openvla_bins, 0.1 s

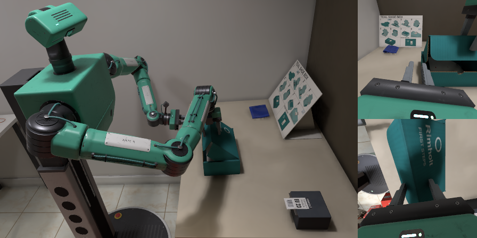R 152 64 1264, 21 82 53, 98 -15 -15, 58. L 74 8 1432, 100 5 -2, -5 69 -72, 20. Base. Camera 940, -12 -83 -55

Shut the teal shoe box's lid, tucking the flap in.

128 129 129 128 132 122 125 128 128 128 128 128 128 47 128 128 128
